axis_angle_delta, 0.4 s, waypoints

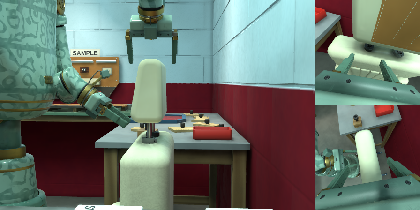R 470 -36 289, -5 50 -87, 100 10 0, 110. L 376 24 103, 82 8 -57, 9 -100 -2, 75. Base. Camera 656 -1175 225, -15 99 -6, 99 15 0

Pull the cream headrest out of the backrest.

right position: 0.2 0.0 -4.0; rotation: 0.38 -0.40 0.83 0.6
left position: 0.0 0.0 0.1
base: 0.0 0.0 0.0
